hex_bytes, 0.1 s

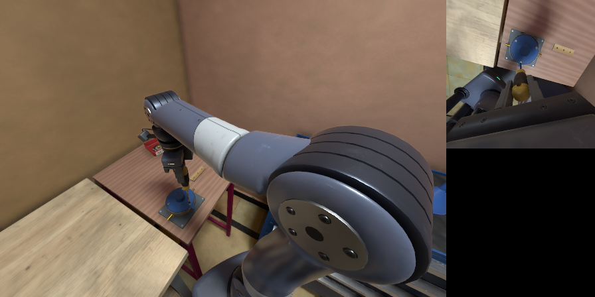R -130 378 327, 0 100 2, -6 -1 100, 31. Base. Camera 612, 0 64 77, 100 0 0

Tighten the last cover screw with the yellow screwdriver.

7FB8048038057FA52ACED800800800
